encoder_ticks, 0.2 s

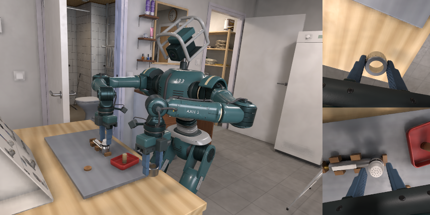R joints 89 18 -90 86 -90 89 -112, 481 -35 81, 0 1 -100, 0 100 1, 42. L joints 88 51 -84 86 89 -95 125, 516 305 107, -1 0 -100, -100 0 1, 43. Torso joints 382. Base. Camera 963 755 467, -70 -67 -24, -70 71 7
3064,2256,1018,3031,1019,3058,773,42,3051,2630,1093,3025,3057,968,3467,43,382,0,0,2048

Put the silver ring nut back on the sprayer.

3074,2257,1025,3032,1027,3068,774,42,3046,2572,1103,3061,3056,960,3560,34,382,0,0,2048
